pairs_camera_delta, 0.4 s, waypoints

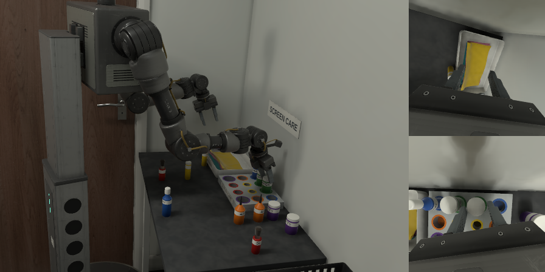R 258 170 1622, 30 81 51, 48 33 -81, 47. L 29 -75 1944, 26 87 41, 93 -34 12, 55. Base. Camera 797, 7 -94 -34

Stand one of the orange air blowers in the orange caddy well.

R: position x=-8 y=-32 z=-18 grip=+10 | L: position x=+0 y=+0 z=+0 | base forward=+0 left=+0 turn_left=+0.0
